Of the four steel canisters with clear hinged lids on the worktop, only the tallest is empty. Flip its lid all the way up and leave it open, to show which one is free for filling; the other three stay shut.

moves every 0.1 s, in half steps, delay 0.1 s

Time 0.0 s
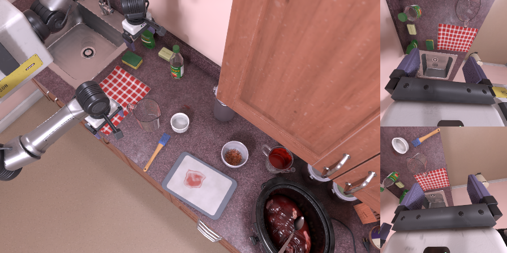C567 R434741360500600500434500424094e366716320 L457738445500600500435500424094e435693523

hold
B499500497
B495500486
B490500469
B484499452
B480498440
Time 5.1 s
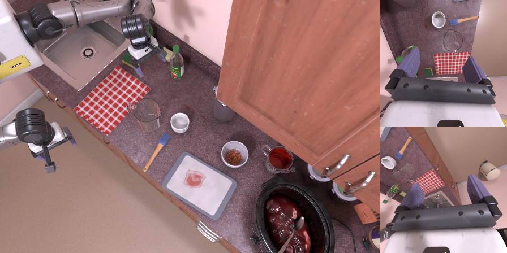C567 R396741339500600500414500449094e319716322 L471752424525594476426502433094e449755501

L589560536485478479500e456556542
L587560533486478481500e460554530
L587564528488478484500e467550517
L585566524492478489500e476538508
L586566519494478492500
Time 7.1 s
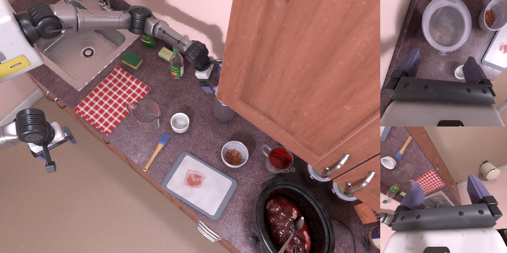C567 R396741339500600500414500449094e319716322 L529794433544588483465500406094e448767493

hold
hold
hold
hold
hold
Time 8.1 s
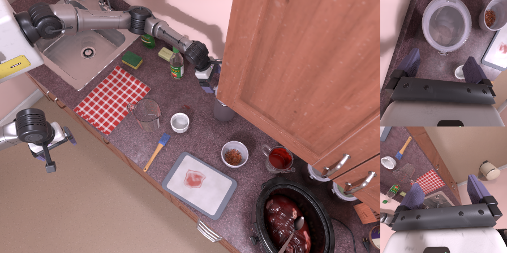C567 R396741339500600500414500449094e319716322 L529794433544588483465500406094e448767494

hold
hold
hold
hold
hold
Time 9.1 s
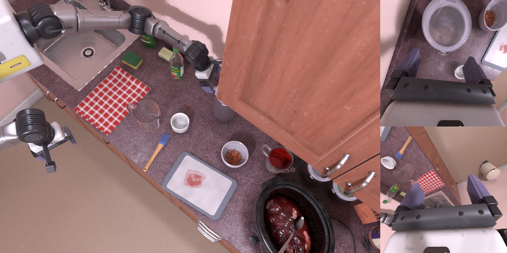C567 R396741339500600500414500449094e319716322 L529794433544588484465500406094e448767494

L482570506513498531460
L490554503511498529500
L497540500511498529460
L502532499511498529465
L504522499511498529500
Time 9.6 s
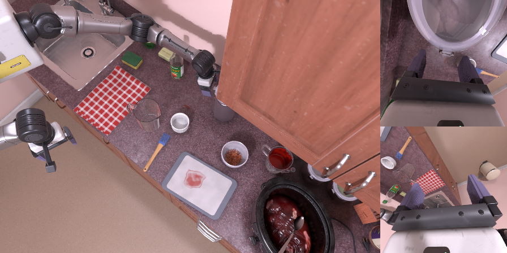C567 R396741339500600500414500449094e319716322 L526810433516598494466500406061e451770482

L504514499510498527500
L505510496507500517500
L505506496
L503504500501500502500
L503500500
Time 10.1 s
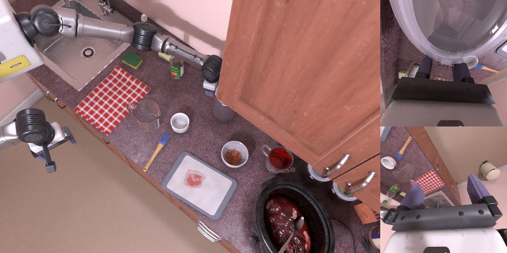C567 R396741339500600500414500449094e319716322 L527812433503600500467501406044e454768472

hold
L500500500500500500460
L500500500500500500460
L500500500500500500460
L500500500500500500460
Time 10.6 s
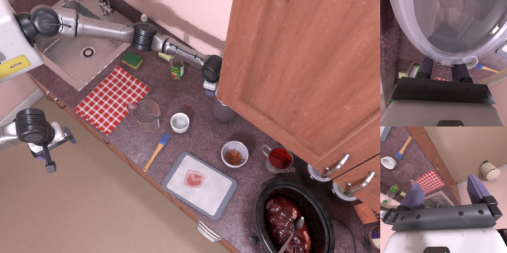C567 R396741339500600500414500449094e319716322 L527812433503600500467501406036e454768472

hold
hold
hold
hold
hold
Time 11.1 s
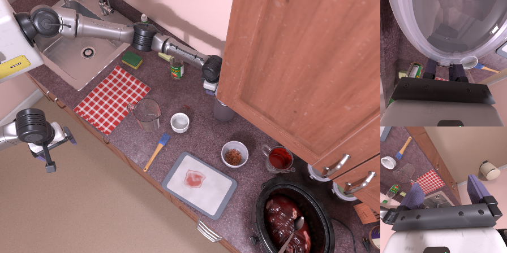C567 R396741339500600500414500449094e319716322 L527812433503600500467501406028e454768472

hold
L501502502494500485500
L501504502489500468500
L498506501486500461500
L500506500486498461500
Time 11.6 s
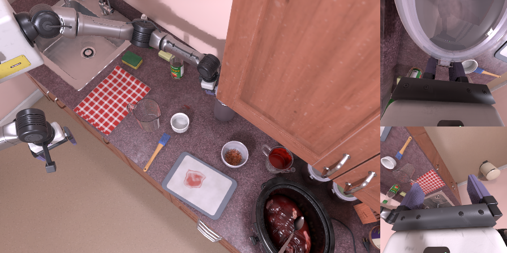C567 R396741339500600500414500449094e319716322 L527813433521598494467501406028e450771482

L500504500486500461500
L500504500486500461500
L500504500487500462500
L502504499487500462500
L502504499487500462500
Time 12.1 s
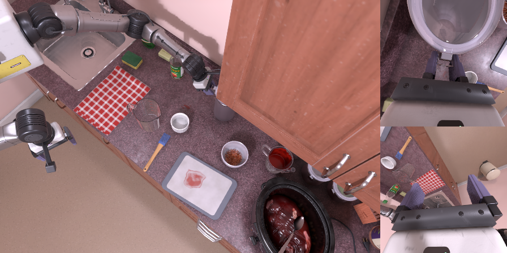C567 R396741339500600500414500449094e319716322 L528814433552583482467500405028e443776496

L502504499486500461500
L503504500486500461500
L504506499487500462500
L504506499487500462500
L503506498487500462500
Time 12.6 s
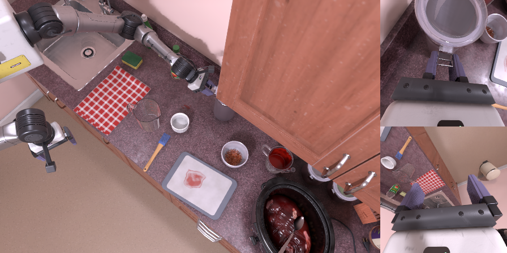C567 R396741339500600500414500449094e319716322 L528815433577558473467499405028e432787500

L503504498487500462500
L503504498488500464516
L503504498493500478500
L503502498498500491500
L504498499
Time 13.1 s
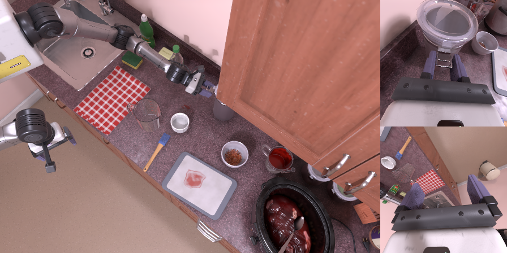C567 R396741339500600500414500449094e319716322 L528815433588535469467500406042e423799496

hold
hold
L497496500498498501500
L488464497488496511500
L476432495480492520500
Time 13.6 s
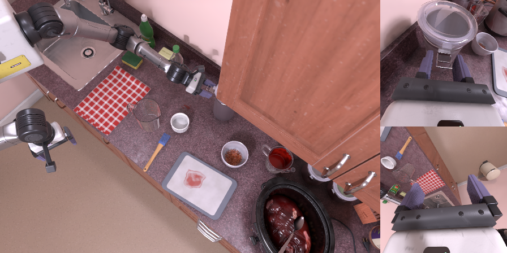C567 R396741339500600500414500449094e319716322 L527813432588537469469496405044e423798497

L472414493475488523500
L471426491469482528500
L481454494445470530500e489528466
L493484498421458534500e471560430
L499500498406450534500e459572401
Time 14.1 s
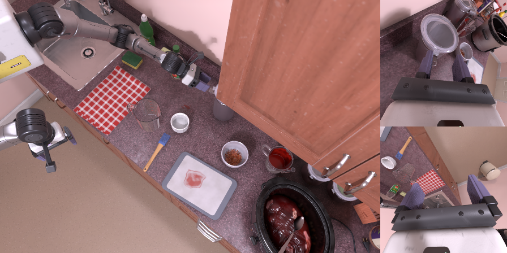C567 R396741339500600500414500449094e319716322 L522798431584545470495452413044e421802492

L499502498403448534500
L500500500405448533500
L500502500412452532500
L502502499445468520500
L502500499479488508500
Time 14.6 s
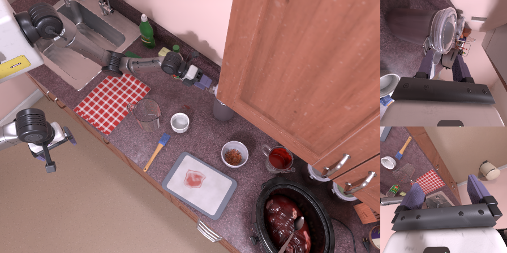C567 R396741339500600500414500449094e319716322 L522798431584545470540411477044e413814464

hold
L498500501502500499500
hold
hold
hold
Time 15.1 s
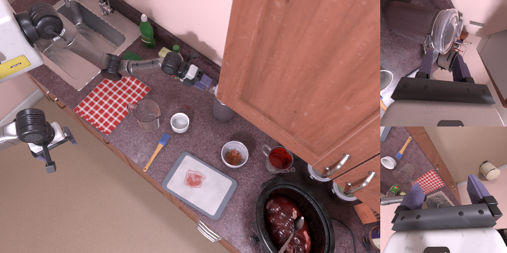C567 R396741339500600500414500449094e319716322 L522798431584545470540411478044e413814463

hold
hold
hold
hold
hold
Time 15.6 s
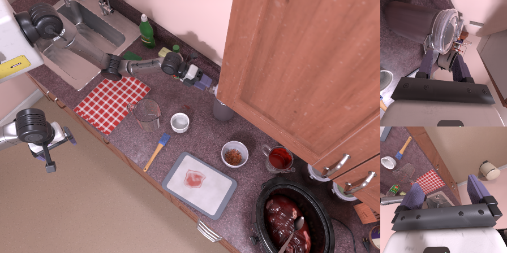C567 R396741339500600500414500449094e319716322 L522798431584545470540411478044e413814463

hold
hold
hold
hold
hold
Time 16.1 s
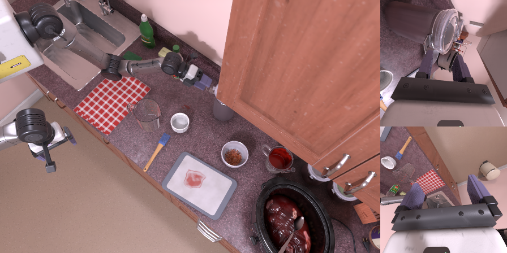C567 R396741339500600500414500449094e319716322 L522798431584545470540411478044e413814463

hold
hold
hold
hold
hold
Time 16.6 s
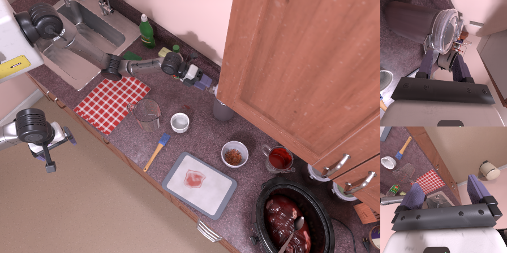C567 R396741339500600500414500449094e319716322 L522798431584545470540411478044e413814463

hold
hold
hold
hold
hold
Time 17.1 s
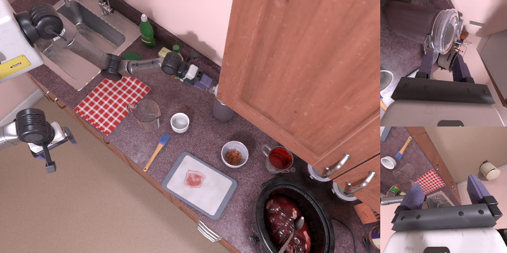C567 R396741339500600500414500449094e319716322 L522798431584545470540411478044e413814463

hold
hold
hold
hold
hold
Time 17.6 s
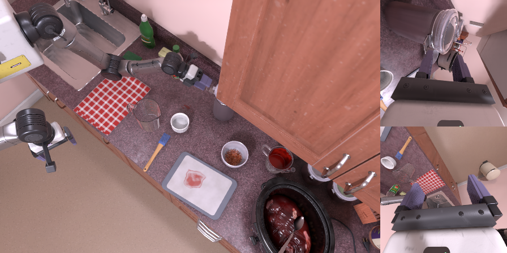C567 R396741339500600500414500449094e319716322 L522798431584545470540411478044e413814463

L520514503492492503500
L538526504486486505500
L543524501489488506500
L537516500
L527508500e520488500
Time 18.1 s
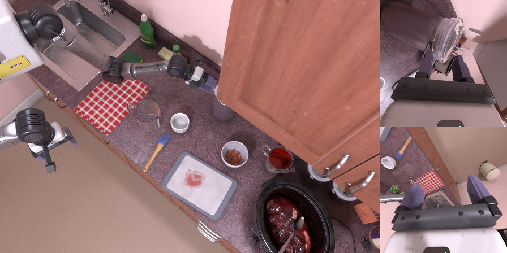C567 R396741339500600500414500449094e319716322 L530803431585546473544411486044e416812459

L519502496e514492502
L510490497e513494501
L505478496e510494497
L503466498499500498500
L508458497499500496500
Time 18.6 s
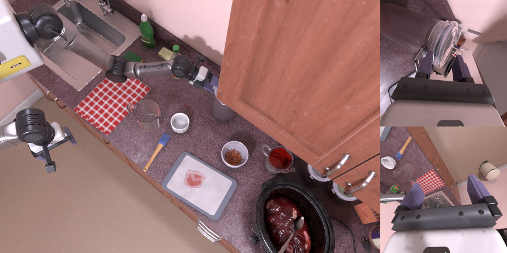C567 R396741339500600500414500449094e319716322 L533799431585546473544411487044e420810458

L516446495497500490500
L527436493496500488500
L539432489494500485500
L550432483494500482500
L559440482494500482500
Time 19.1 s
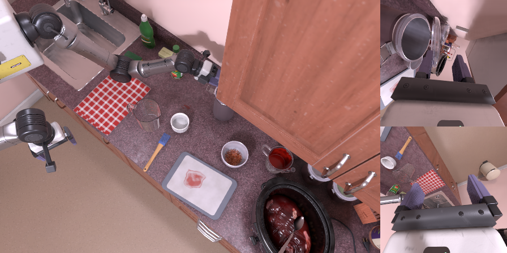C567 R396741339500600500414500449094e319716322 L541783428589534472533406490044e428804455

L567448480494500482500
L571460478495500484500
L571474478497500485500
L563486478496500488500
L554496482497500492500
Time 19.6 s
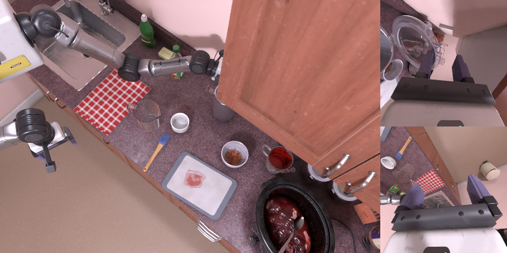C567 R396741339500600500414500449094e319716322 L558774423593521471520402494044e439792450

L542502486499500496500
L532504489499500496500
L520506493
L512504496
L506504498
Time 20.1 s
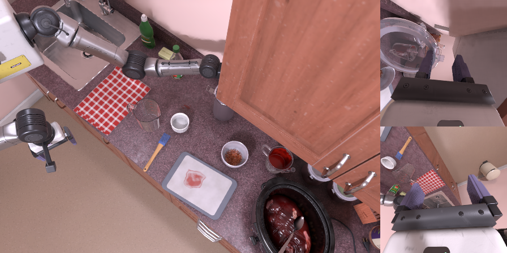C567 R396741339500600500414500449094e319716322 L566775420594517470517402495044e444785448

hold
hold
L500500500
hold
hold
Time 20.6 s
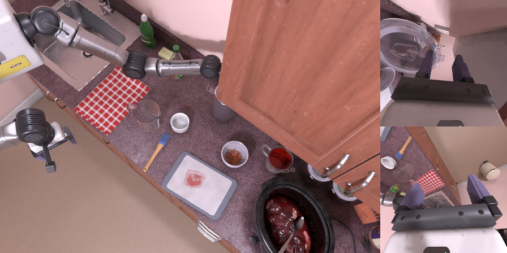C567 R396741339500600500414500449094e319716322 L567775420594518470517402495043e445785448

hold
hold
hold
hold
L479500505e486520511
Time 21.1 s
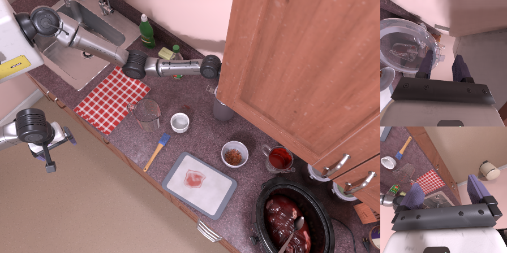C567 R396741339500600500414500449094e319716322 L567775420594518470517402495043e445785448

L457500512500500500522e469542518
L429504522e449564522
L411504528500500500540e438574523
L399504532500500500540e429576528
L396504534500500500540e424570529
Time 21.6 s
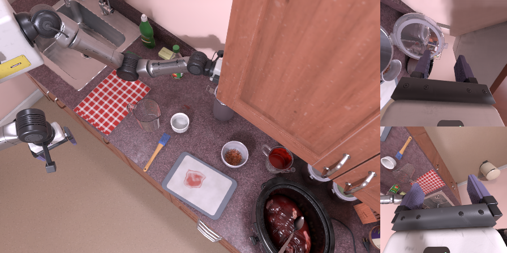C567 R396741339500600500414500449094e319716322 L548775426594518470517402495062e431801454

L396504534500500500532e424562529
L401504531e427552526
L417504526e439540522
L440504519e453528517
L467502509e474516509
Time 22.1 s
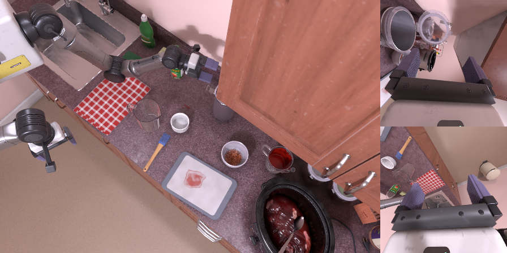C567 R396741339500600500414500449094e319716322 L525776433594518470517402495094e415813460

L488500504e490506503
Le498500501
hold
hold
hold
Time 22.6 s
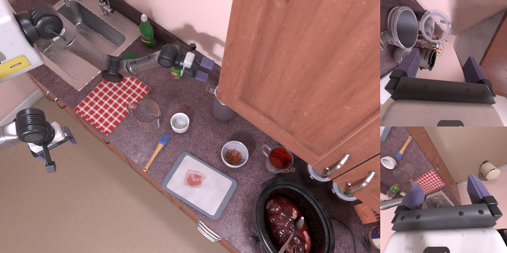C567 R396741339500600500414500449094e319716322 L523776434594518470517402495094e414813461

hold
hold
hold
hold
hold
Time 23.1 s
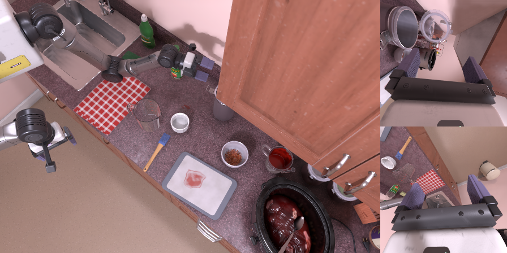C567 R396741339500600500414500449094e319716322 L524776434594518470517402495094e414813461

hold
hold
hold
hold
hold
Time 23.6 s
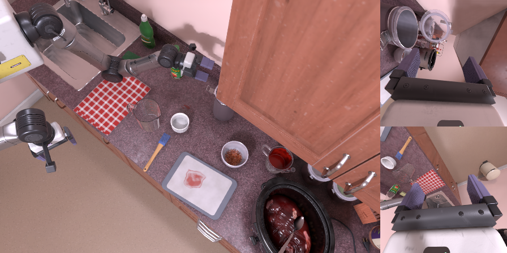C567 R396741339500600500414500449094e319716322 L524776434594518470517402495094e414813461

hold
hold
hold
hold
hold
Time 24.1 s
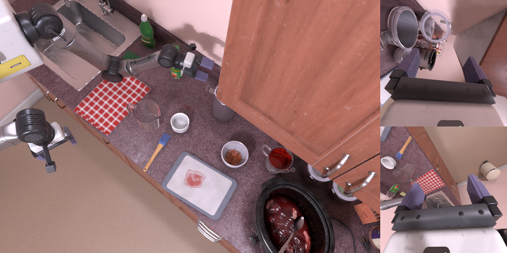C567 R396741339500600500414500449094e319716322 L524776434594518470517402495094e414813461

hold
hold
hold
hold
hold
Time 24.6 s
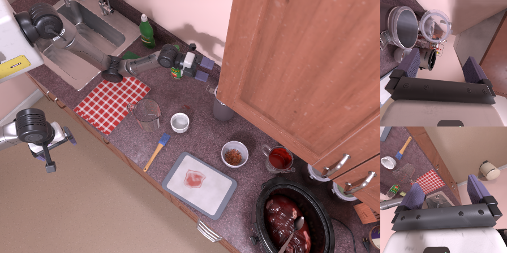C567 R396741339500600500414500449094e319716322 L524776434594518470517402495094e414813461

done
